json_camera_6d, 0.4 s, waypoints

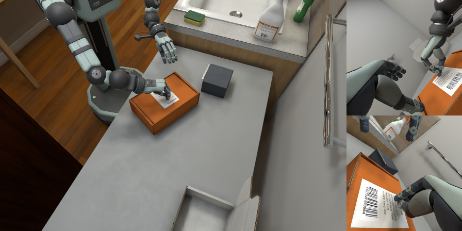R -30 -86 850, 42 45 79, 90 -32 -29, 0, tips 11 38 100, 21 40 105, 2 41 105, -10 42 102. L -23 -223 859, 28 91 30, -32 -20 93, 69, tips 12 2 105, 17 -80 105, 3 -80 105, -10 -81 102. Base. Camera 773, 0 -54 -84
{"right": {"position": [-0.030, -0.086, 0.850], "rotation": [-0.127, -0.834, 0.536, 0.900, -0.324, -0.291], "gripper": 0.000, "thumb": [0.011, 0.038, 0.100], "index": [0.021, 0.040, 0.105], "middle": [0.002, 0.041, 0.105], "ring": [-0.010, 0.042, 0.102]}, "left": {"position": [-0.023, -0.223, 0.859], "rotation": [-0.904, 0.358, -0.232, -0.318, -0.204, 0.926], "gripper": 0.069, "thumb": [0.012, 0.002, 0.105], "index": [0.017, -0.080, 0.105], "middle": [0.003, -0.080, 0.105], "ring": [-0.010, -0.081, 0.102]}, "base": [0.000, 0.000, 0.000]}

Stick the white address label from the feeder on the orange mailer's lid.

{"right": {"position": [-0.041, -0.090, 0.866], "rotation": [-0.128, -0.835, 0.535, 0.900, -0.324, -0.290], "gripper": 0.001, "thumb": [0.009, 0.036, 0.101], "index": [0.021, 0.042, 0.105], "middle": [0.002, 0.042, 0.106], "ring": [-0.010, 0.043, 0.102]}, "left": {"position": [0.017, -0.282, 0.864], "rotation": [-0.948, 0.262, -0.179, -0.264, -0.339, 0.903], "gripper": 0.070, "thumb": [0.012, 0.002, 0.104], "index": [0.017, -0.080, 0.105], "middle": [0.003, -0.080, 0.105], "ring": [-0.010, -0.081, 0.102]}, "base": [0.000, 0.000, 0.000]}
